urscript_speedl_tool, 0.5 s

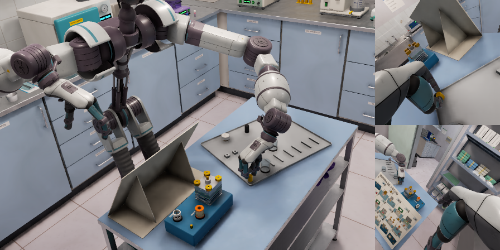R -362 611 1002, 0 100 1, 93 0 -37, 119, tips 21 -14 152, 30 130 154, 6 130 155. L 172 1034 1241, -1 100 1, 84 0 54, 5, tips 22 -40 151, 24 -76 153, 8 -54 91. Base. Camera 1075, -5 53 85, 100 8 0

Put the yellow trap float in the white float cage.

speedl(in_tool([0.000, 0.000, 0.000, 0.00, 0.00, 0.00]), a=5) # right
rq_move(0) # right
set_thumb([0.000, 0.000, 0.000]) # right
set_index([0.000, 0.000, 0.000]) # right
set_middle([0.000, 0.000, 0.000]) # right
speedl(in_tool([0.001, 0.002, 0.003, 0.00, 0.00, 0.00]), a=5) # left
rq_move(225) # left
set_thumb([0.001, -0.005, 0.001]) # left
set_index([0.001, 0.002, 0.001]) # left
set_middle([0.002, 0.000, 0.001]) # left
set_base([0.000, 0.000, 0.000])
